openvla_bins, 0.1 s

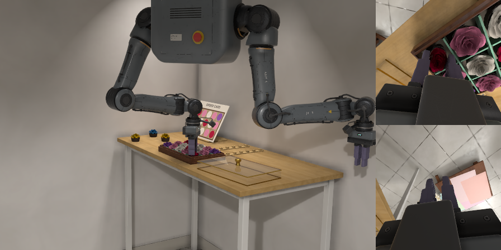R 639 139 1730, -1 99 17, 67 13 -73, 16. L 22 121 2137, -2 99 16, 24 -15 96, 32. Base. Camera 1299, 1 -99 -16

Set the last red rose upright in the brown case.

128 128 128 128 128 128 43 128 128 128 128 128 128 77 128 128 128
